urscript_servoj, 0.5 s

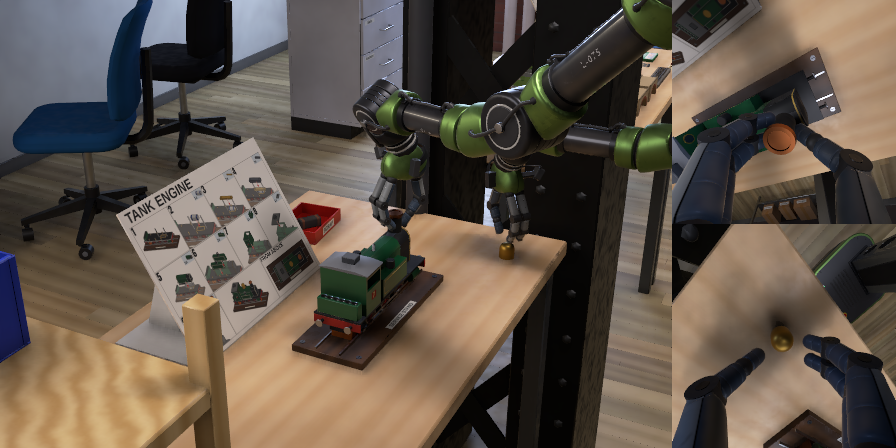R joints 8 -2 90 -18 -60 -145, 473 -299 910, -11 8 -99, -78 62 14, 42, tips 0 -30 146, 12 29 147, -12 29 147. L joints -24 38 48 31 -91 81, 612 -54 1006, 8 12 -99, -52 -84 -15, 18, tips 0 18 144, 12 -17 146, -12 -16 146. Torso joints 830. Base. Camera -82 1416 1756, 44 -79 -42, -88 -48 -2
servoj([0.1445, -0.0405, 1.5637, -0.3165, -1.0449, -2.5226]) # right
rq_move(171) # right
set_thumb([0.000, -0.030, 0.146]) # right
set_index([0.012, 0.029, 0.147]) # right
set_middle([-0.012, 0.029, 0.147]) # right
servoj([-0.4156, 0.6633, 0.8380, 0.5457, -1.5802, 1.4095]) # left
rq_move(219) # left
set_thumb([0.000, 0.018, 0.144]) # left
set_index([0.012, -0.017, 0.146]) # left
set_middle([-0.012, -0.016, 0.146]) # left
set_torso([0.830])
set_base([0.000, 0.000, 0.0000])

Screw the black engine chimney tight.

servoj([0.1447, -0.0397, 1.5626, -0.3163, -1.0447, -2.5227]) # right
rq_move(172) # right
servoj([-0.4596, 0.8632, 0.4668, 0.1368, -1.8685, 0.2579]) # left
rq_move(250) # left
set_thumb([0.000, 0.003, 0.139]) # left
set_index([0.012, -0.007, 0.142]) # left
set_middle([-0.012, -0.006, 0.142]) # left
